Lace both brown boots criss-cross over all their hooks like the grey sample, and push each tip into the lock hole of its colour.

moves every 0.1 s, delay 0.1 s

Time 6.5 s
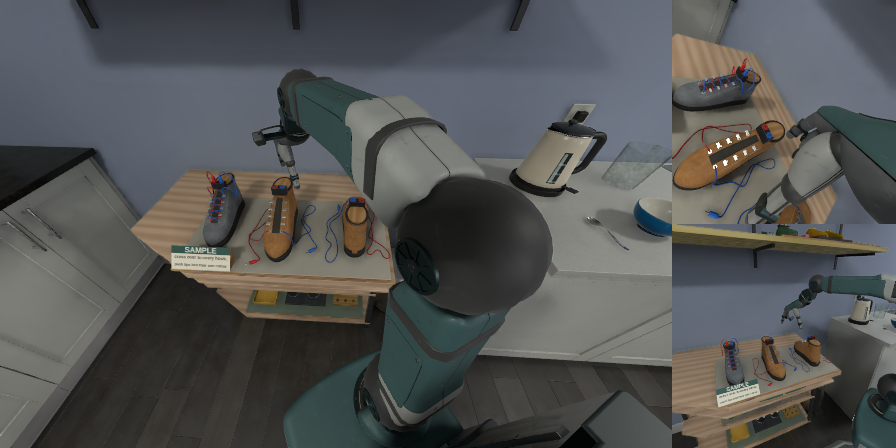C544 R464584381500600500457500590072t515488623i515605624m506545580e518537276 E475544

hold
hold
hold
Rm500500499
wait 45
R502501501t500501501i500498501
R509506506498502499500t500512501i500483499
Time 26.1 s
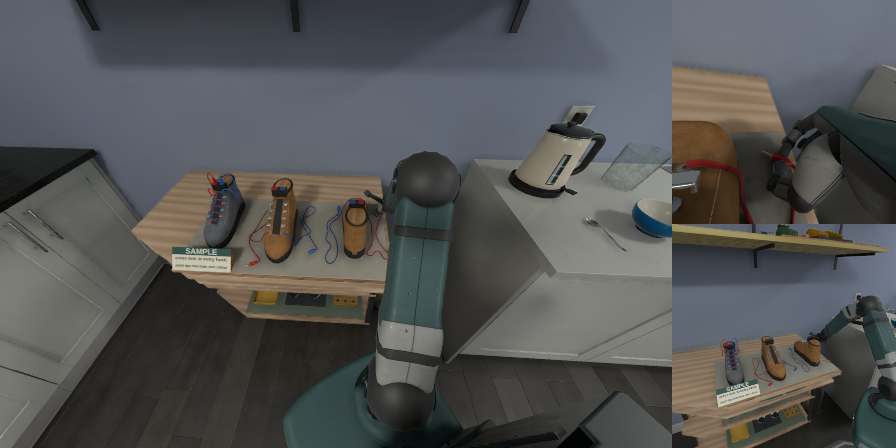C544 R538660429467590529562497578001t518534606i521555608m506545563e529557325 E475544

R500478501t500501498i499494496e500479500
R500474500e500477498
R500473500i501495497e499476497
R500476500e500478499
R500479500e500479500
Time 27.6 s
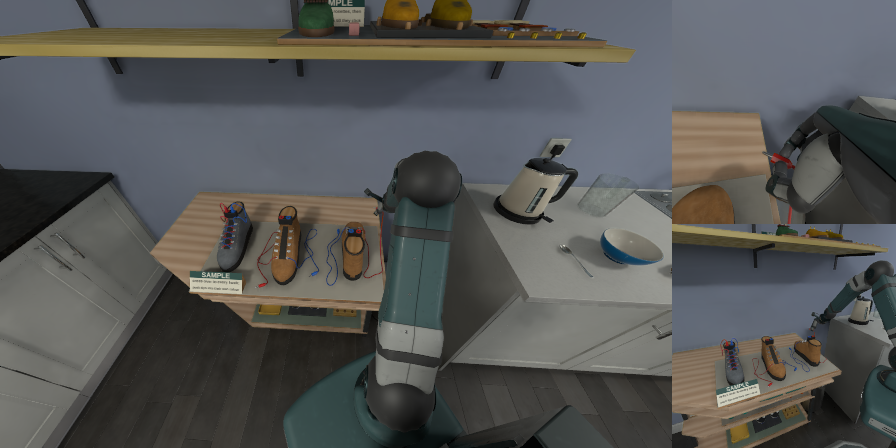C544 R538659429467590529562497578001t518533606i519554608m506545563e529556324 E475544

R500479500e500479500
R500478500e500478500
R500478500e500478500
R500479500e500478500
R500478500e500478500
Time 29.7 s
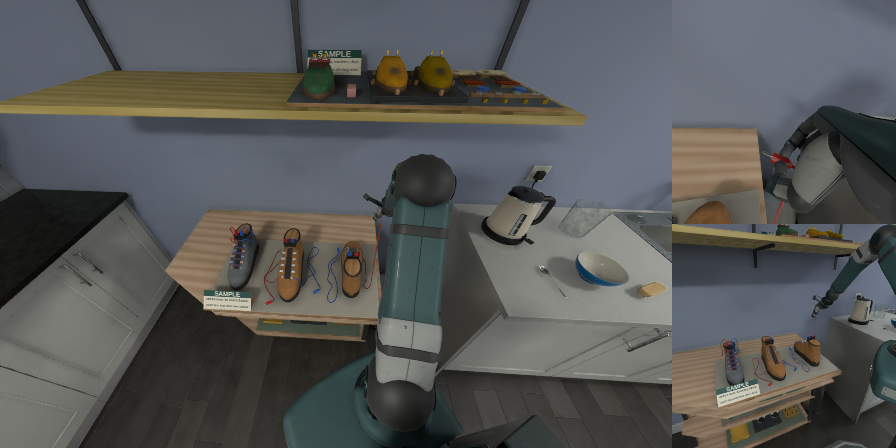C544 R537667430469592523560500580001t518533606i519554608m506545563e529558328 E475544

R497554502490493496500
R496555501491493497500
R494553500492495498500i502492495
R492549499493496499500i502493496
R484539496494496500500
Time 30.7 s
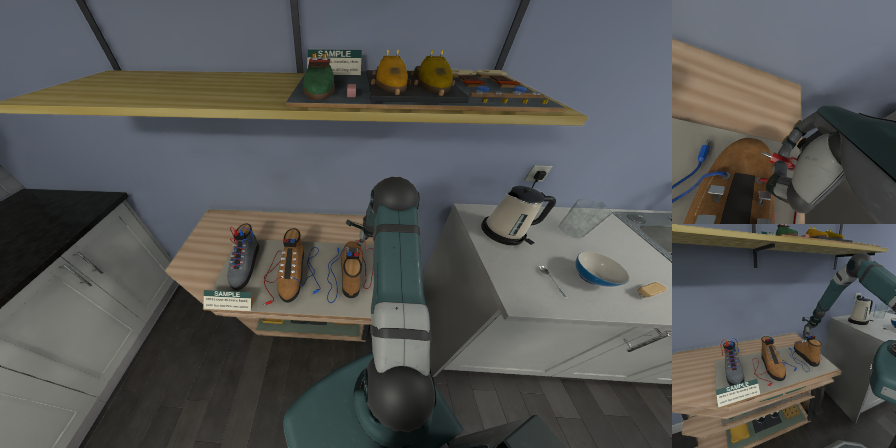C544 R521702426472596492541519589001t518534607i520555608m506545563e525580346 E475544

R456499502496492500500
R456502502497492500500t500504497i500492495
R456507498498493500500t500503497
R458510493499493500500
R462507484499493500500t500503498i501493496
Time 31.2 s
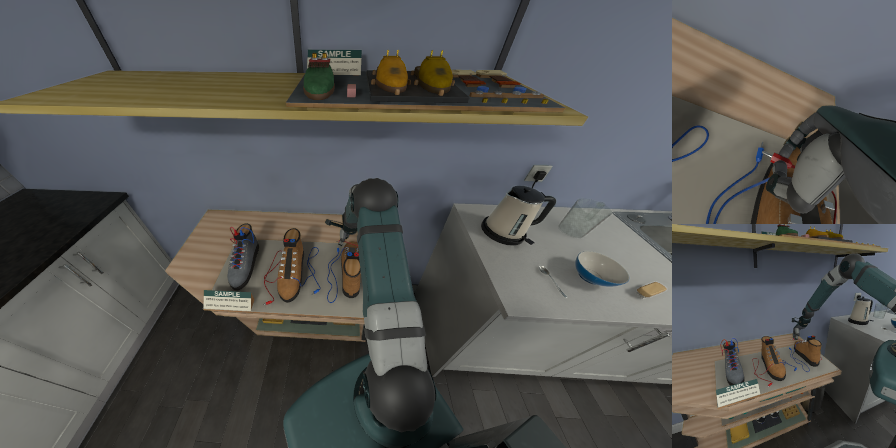C544 R499703425474595483528524593001t519534606i519555608m506545563e514581347 E475544

R467502476500494500500
R476504468500495500500
R486510464500496500500
R498508463
R507499465500501500500
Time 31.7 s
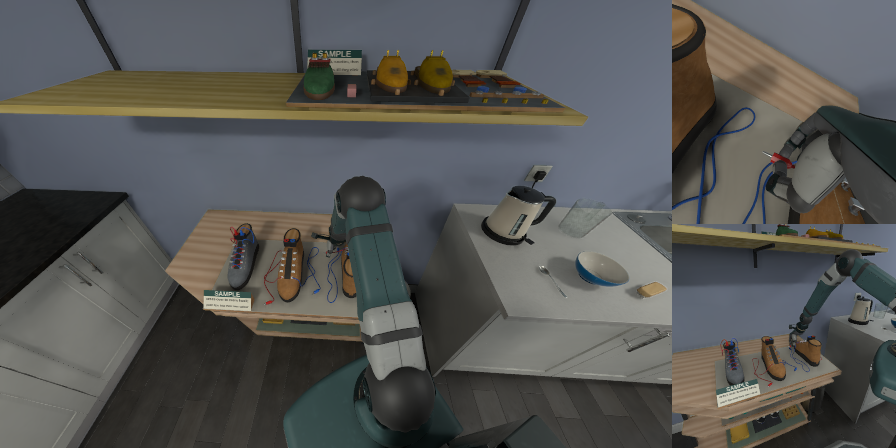C544 R487707411476595481519524595001t519534606i519555608m506545563e507578344 E475544

R511482477500502500500
R510468493500503500500
R511462508500504501500t500504497i502492495
R514463515500505501500t500503498i502493496
R519469519501507501500
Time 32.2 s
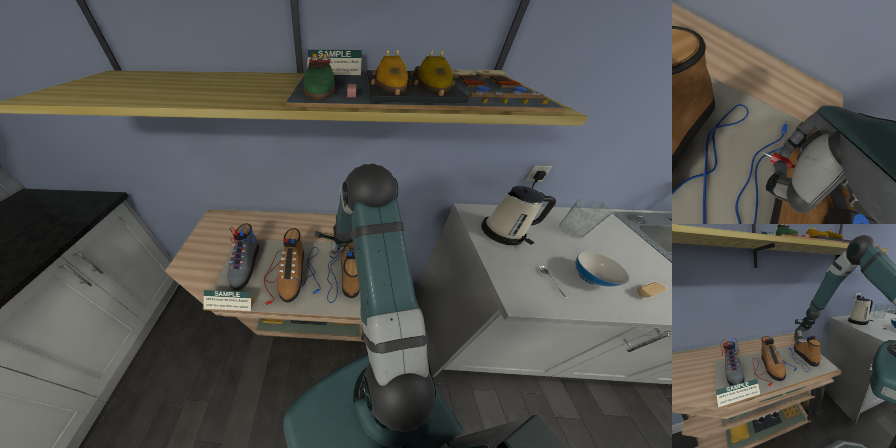C544 R492695405474595483524523594001t519534606i519555608m506545563e510567337 E475544

R524476520502509502500
R525485517503509502500
R521491512503508502500
R513496506
hold
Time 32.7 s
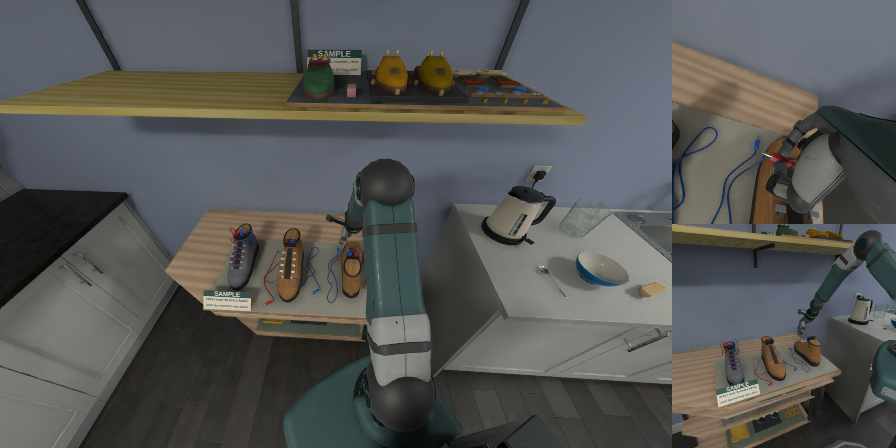C544 R502685413469595491536521591001t519534607i520555608m506545563e515563334 E475544

hold
hold
R509500503502504501500
R519500505504508502500
R527503504506511504500
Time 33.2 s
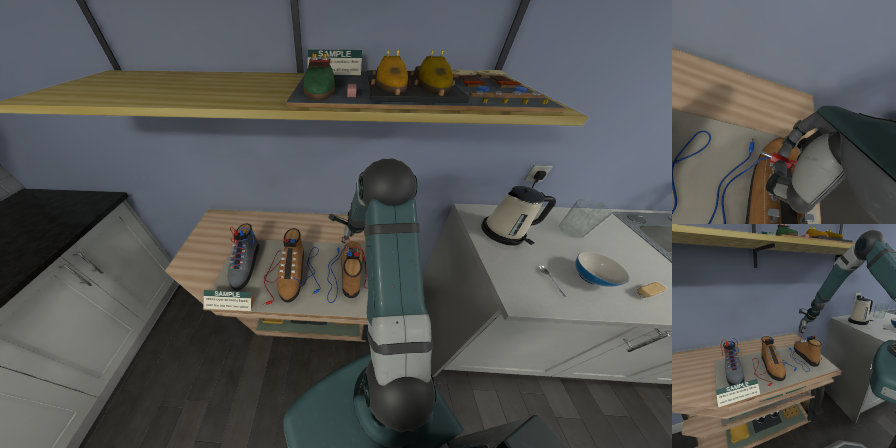C544 R505685415467594494539520590001t519534607i520555608m506545563e517563334 E475544

R532506501508514505500
R532511498509515505500
R531515496511515506500
R529518497512514506500
R528520497512513506500
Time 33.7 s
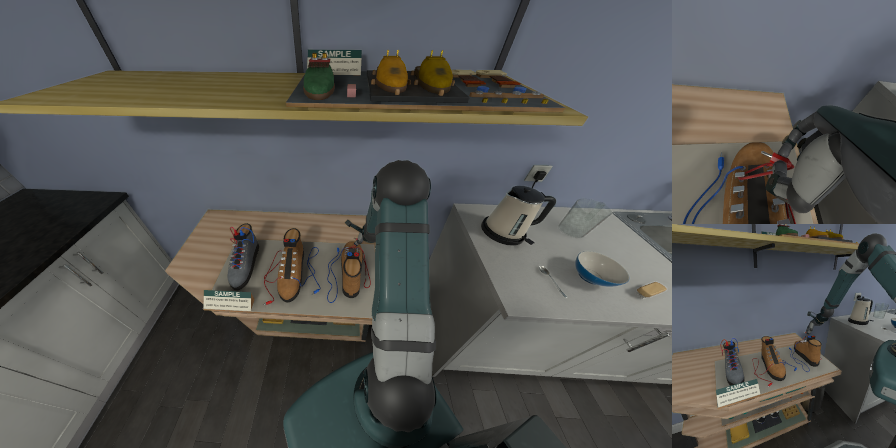C544 R520690415460590518559511580001t519534607i520555608m506545563e523565335 E475544

R527523497513513505500
R527527493514512505500
R526527485514510503500t501504497i500492495
R523525475513507500500
R512517465510503497500t500503497
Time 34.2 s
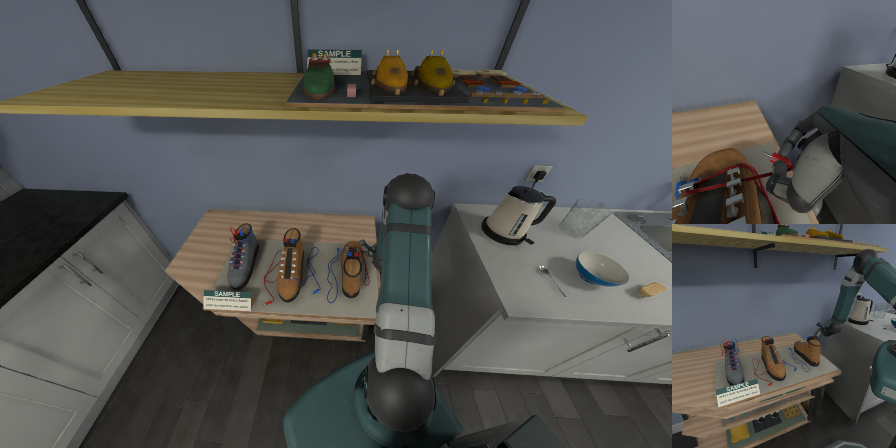C544 R533702412460579546574499568001t519534606i520555608m506545563e530576343 E475544

R501508460506498494500t500503498i501493496
R490496463502493491500t499507496i501490495
R484485469499490489500t500509495i502489494
R484475481495488487500t500510495i503487493
R487469493493487487500t500512494i503486492
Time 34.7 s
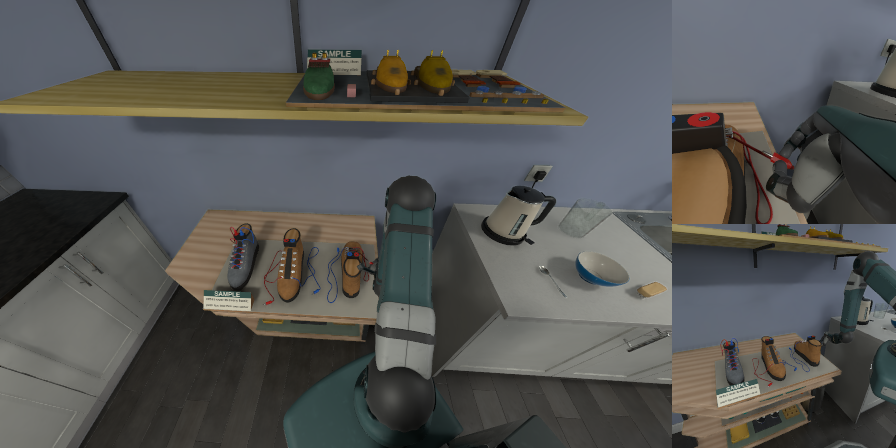C544 R531702394467582547566485573001t519534606i519554608m506545563e532578344 E475544

R490467505492487487500t500513493i503485491
R491467511492487488500t500509495i502489493
R488468517492487489500t500506496i502492495m500501499
R484470520493486489500
R478474523494485490500
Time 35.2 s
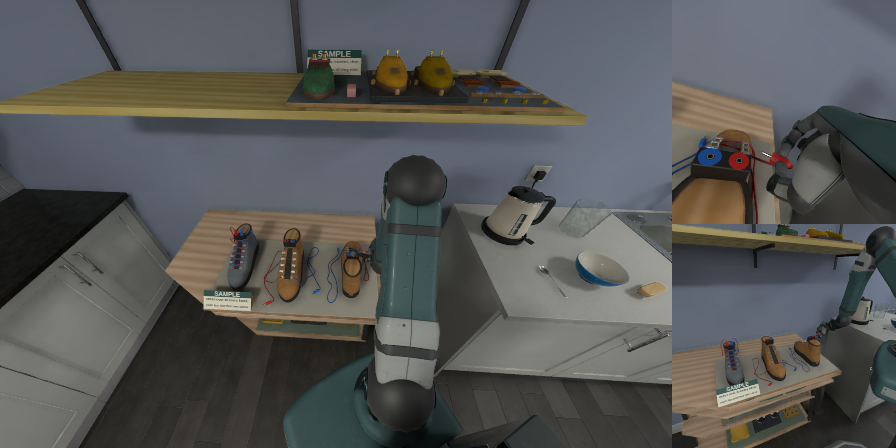C544 R526686398477593528543483589001t518534607i521554609m506545562e526560330 E475544

R472479525494485492500
R466485524495486494500
R462492520497487495500t501506496
R459501514499489497500
R459509509499490498500
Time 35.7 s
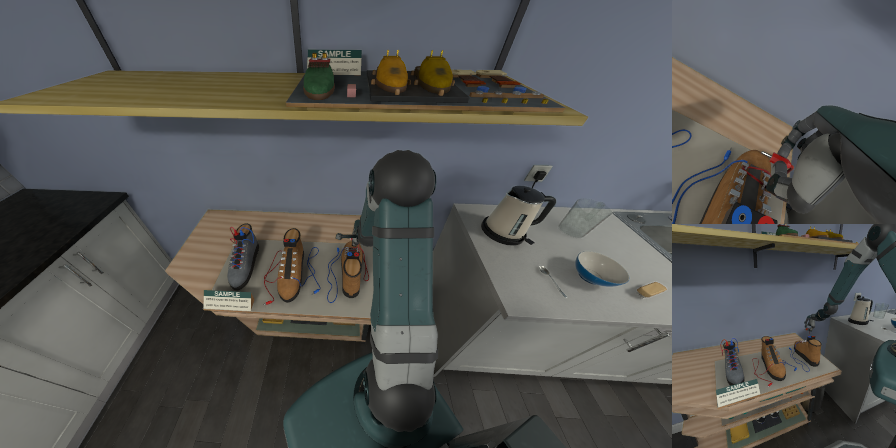C544 R511678408485598516518487598001t518534607i521554609m506546562e519555325 E475544

R460518505499491499500
R463524503500492500500
R468531502500494500500t501507496i500491494m500499501
R474534501500495500500
R478536496501495500500
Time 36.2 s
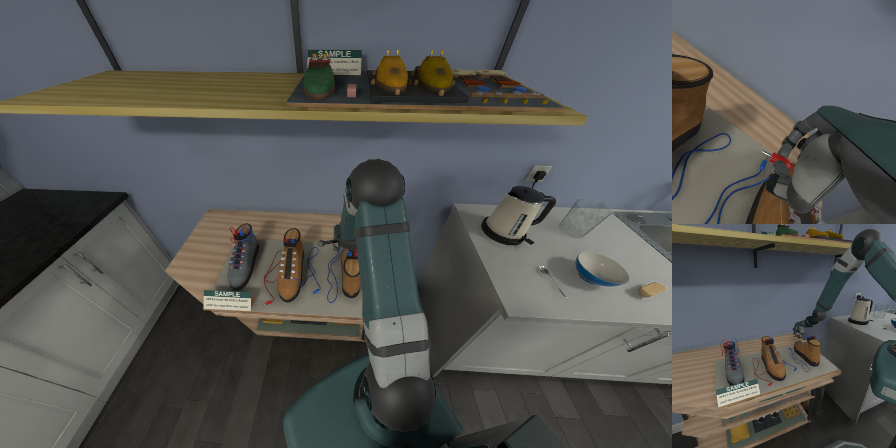C544 R493690411484598512503488599001t519534607i520554609m506545562e511563333 E475544

R481534488501496500500t501506496i501492495
R486527476500497500500
R492517466500497500500
R501503462
R507489464
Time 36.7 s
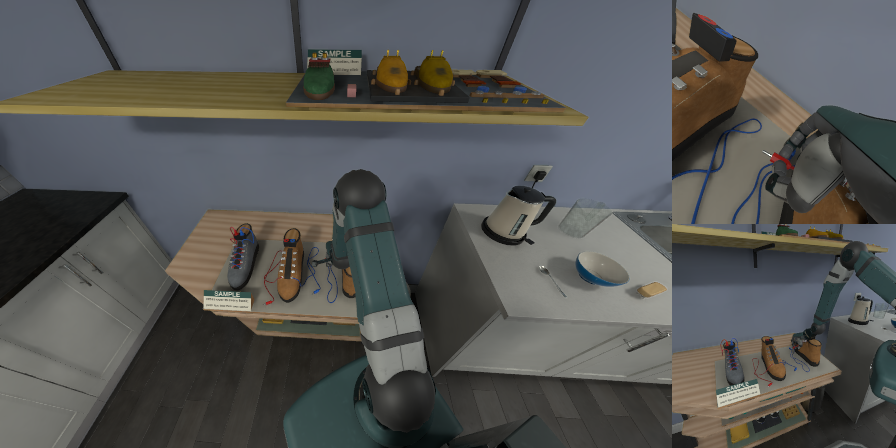C544 R486703400484598512497488599001t519534607i519554609m506545563e505572339 E475544

R507475476500501501500t500507496i502491495
R505464490t500508496i502490494
R505460502499501500500t500507496i502491495
R508460510499502500500t500506497i501492495
R514462514500504500500
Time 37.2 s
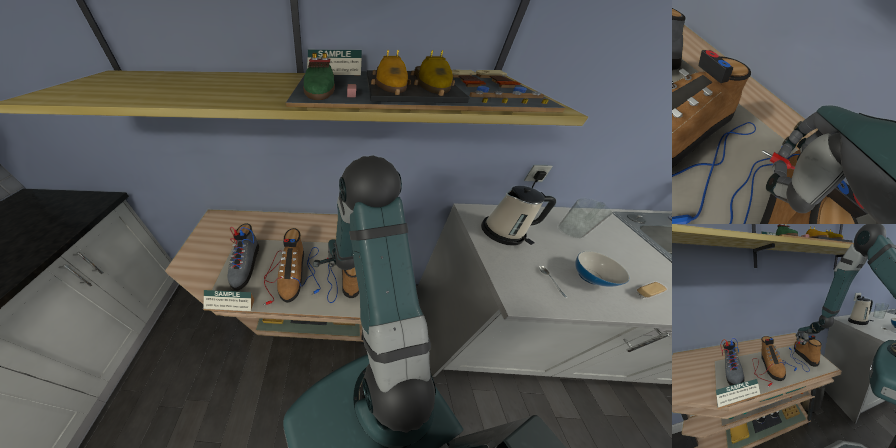C544 R489688393483598512498487599001t519534607i520554609m506545563e508559329 E475544

R520464515500505500500
R523465514500505500500t501508496i501490494
R525464513500505500500t502509495i502489493
R525462510500505500500t501511494i502488492
R524460508500505500500t501512493i503487491
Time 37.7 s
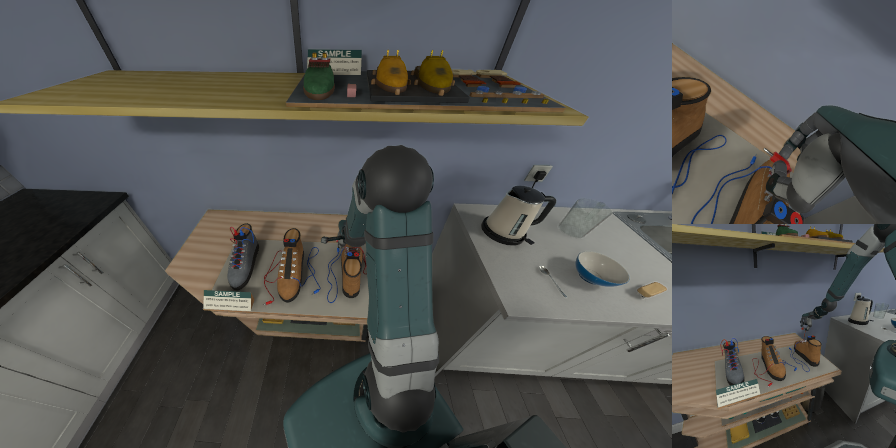C544 R500669400484598514507487599001t519534607i519554609m506545563e514549316 E475544

R521464506500504500500t501513492i503485490
R516471505500503500500t502514492
R510483503
Rt501514492
R502498500500500500500
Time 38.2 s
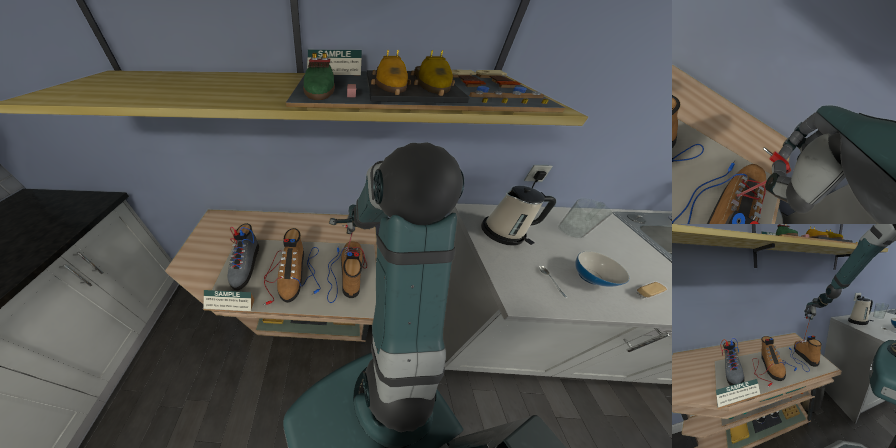C544 R507655402485598514513488598000t520534607i519554609m506545563e518544306 E475544

hold
hold
hold
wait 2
R500496500502503503500t501516490i503484488
R499493500505505506500t501517489i503483487
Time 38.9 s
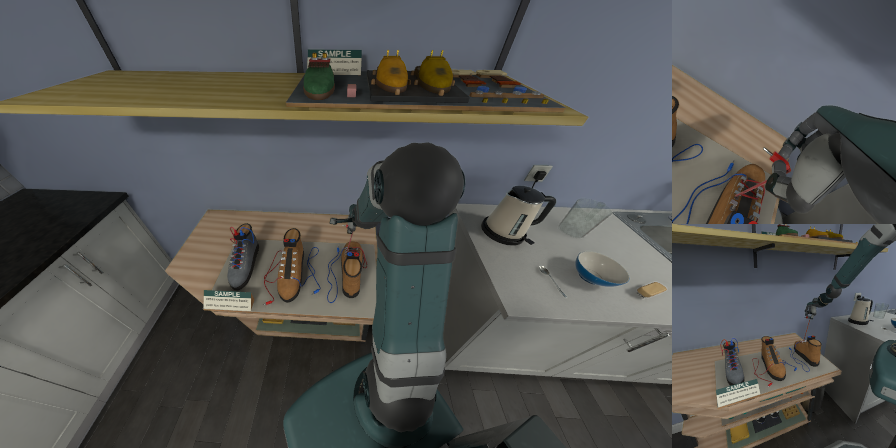C544 R507655402485598514513488598000t519534607i519554609m506545563e518544306 E475544

R498489499507508509500
R498487499508509512500
R498485499509510513500
R499485499510510514500
R498485499510510515500
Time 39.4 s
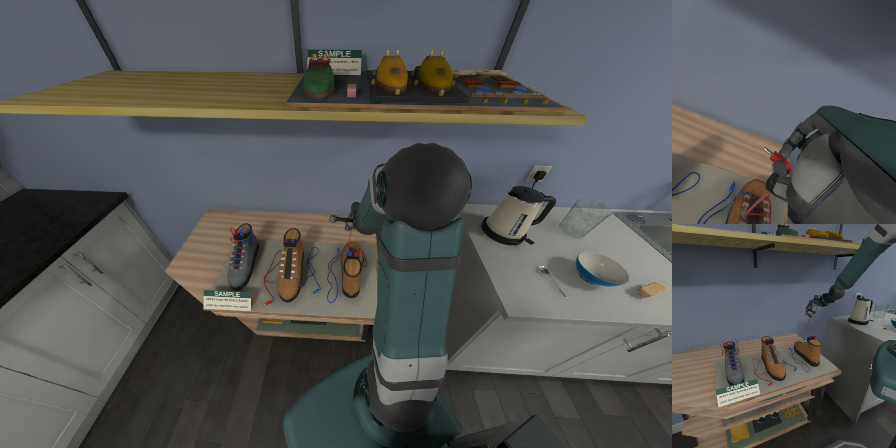C544 R506650403472592529530479593000t519534607i519554609m506545563e518542302 E475544

R498484499509509515500
R498483499509508515500
R498483499509507515500
R497481499509507516500
R497480499509506516500
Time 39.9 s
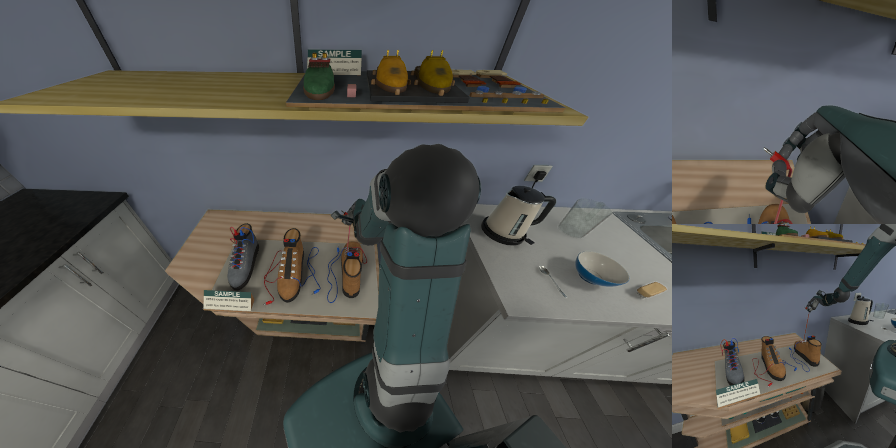C544 R504641403456575549550475583000t519534607i519554609m506545563e518541299 E475544

R497477499509506516500
R497475499508505517500
R497471499508505518500
R497469499508504518500
R498464500508504518500
